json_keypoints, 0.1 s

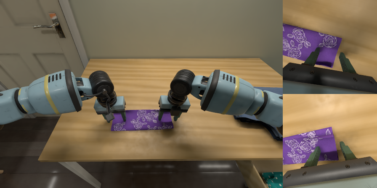R 530 -119 796, 0 10 -100, 2 -99 -10, 61. L 523 112 796, 0 -10 -99, -3 99 -10, 61. Base. Head 0 46. Camera 204 0 1283, 70 0 -72, 0 -100 0
{"right": {"points": [530.7, -130.4, 915.4, 529.4, -78.2, 799.9, 531.3, -159.2, 792.0]}, "left": {"points": [522.9, 124.1, 915.6, 521.8, 152.1, 792.0, 524.6, 71.1, 800.4]}, "base": [0.0, 0.0, 0.000], "head": [0.001, 0.798]}

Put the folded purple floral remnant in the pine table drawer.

{"right": {"points": [530.7, -130.7, 913.1, 529.5, -80.5, 798.1, 531.2, -153.3, 789.7]}, "left": {"points": [522.9, 123.2, 914.4, 521.9, 146.2, 791.1, 524.5, 73.2, 799.3]}, "base": [-0.1, 0.0, 0.000]}
